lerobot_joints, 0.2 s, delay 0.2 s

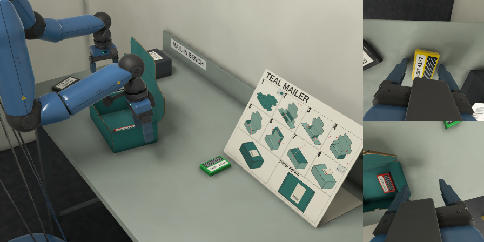R joints -3 -4 112 -1 -100 6, 435 -197 122, 14 -1 -99, -5 -100 0, 80. L joints 22 20 61 0 -82 65, 516 391 15, 0 0 -100, 100 -5 0, 80. Torso joints 833. Base. Camera -95 -1494 1055, 38 75 -54, 89 -45 1
{"right_j1.pos": -3.5, "right_j2.pos": -4.1, "right_j3.pos": 111.6, "right_j4.pos": -0.8, "right_j5.pos": -99.5, "right_j6.pos": 5.9, "right_grip.pos": 85, "left_j1.pos": 21.9, "left_j2.pos": 20.4, "left_j3.pos": 61.4, "left_j4.pos": 0.0, "left_j5.pos": -82.0, "left_j6.pos": 65.4, "left_grip.pos": 85, "t1.pos": 833.0, "forward.pos": 0.0, "left.pos": 0.0, "turn_left.pos": 0.0}

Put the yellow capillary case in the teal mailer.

{"right_j1.pos": -3.5, "right_j2.pos": -4.2, "right_j3.pos": 111.7, "right_j4.pos": -0.8, "right_j5.pos": -99.5, "right_j6.pos": 5.9, "right_grip.pos": 85, "left_j1.pos": 22.0, "left_j2.pos": 20.4, "left_j3.pos": 61.5, "left_j4.pos": 0.0, "left_j5.pos": -82.0, "left_j6.pos": 65.4, "left_grip.pos": 50, "t1.pos": 833.0, "forward.pos": -0.2, "left.pos": 0.0, "turn_left.pos": 0.0}
